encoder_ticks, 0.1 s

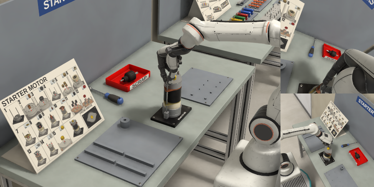R joints 0 -22 123 -35 54 22, 505 -38 206, 0 1 -100, 90 -44 0, 0, tips 20 54 176, 23 79 177, 9 61 100, -14 57 89, -30 57 80. Torso joints 437. Base. Camera -232 1410 1109, 44 -74 -51, -86 -52 0
2050,1801,3449,1647,2665,2295,0,20,54,176,23,79,177,9,61,100,-14,57,89,-30,57,80,437,0,0,2048

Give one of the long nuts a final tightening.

1986,1833,3422,1486,2783,2525,0,23,74,169,26,62,171,9,61,96,-14,58,85,-30,58,77,437,0,0,2048
